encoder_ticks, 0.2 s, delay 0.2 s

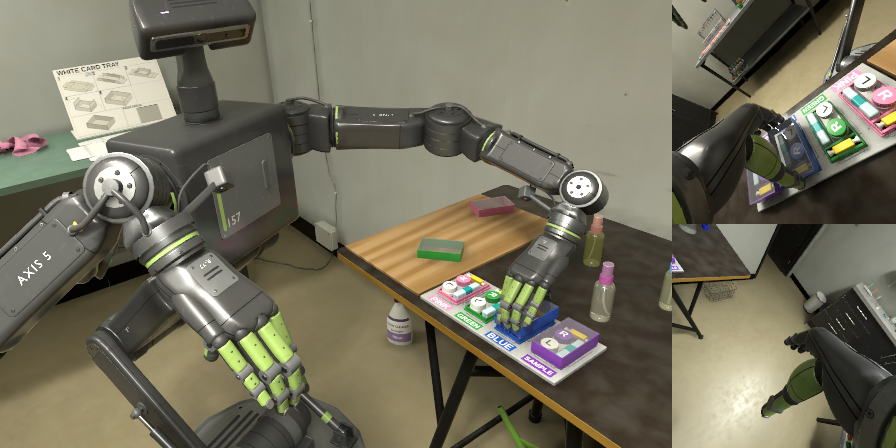R joints 47 75 -12 131 78 -98 43, 381 -328 249, 0 0 -100, 100 0 0, 96, tips 15 -12 123, 21 106 124, 4 106 125, -13 107 122, -28 104 102. L joints 88 28 -104 50 135 -83 -102, 545 179 49, 0 0 -100, 44 90 0, 93, tips 15 8 124, 21 -101 126, 4 -100 125, -12 -100 122, -27 -94 107. Torso joints 300. Base. Camera 709 -628 620, -51 74 -44, 84 53 -8
2579,2902,1914,3534,2931,931,2532,96,15,-12,123,21,106,124,4,106,125,-13,107,122,-28,104,102,3046,2368,867,2615,3589,1107,888,93,15,8,124,21,-101,126,4,-100,125,-12,-100,122,-27,-94,107,300,0,0,2048

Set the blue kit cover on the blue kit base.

2579,2901,1913,3534,2931,931,2532,96,15,-12,123,21,106,124,4,106,125,-13,107,122,-28,104,102,3030,2364,871,2605,3583,1113,877,78,14,-6,126,21,-97,127,4,-95,125,-13,-96,122,-27,-97,106,300,0,0,2048
